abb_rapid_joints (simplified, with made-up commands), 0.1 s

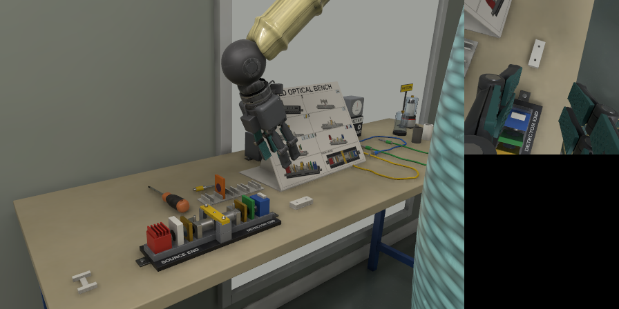R joints 127 18 39 115 103 71 163, 647 -147 172, 4 -47 -88, -100 -7 -1, 54. Torso joints 776. Camera 27 367 433, 80 -50 -32, -53 -85 0
MoveAbsJ [127.1,18.0,38.7,115.5,102.9,71.3,163.2], v10, fine, tool0;
g_MoveTo 54.4;
Set_torso [776.2];

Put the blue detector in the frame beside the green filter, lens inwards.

MoveAbsJ [130.1,21.0,37.4,118.8,102.7,71.8,162.5], v300, fine, tool0;
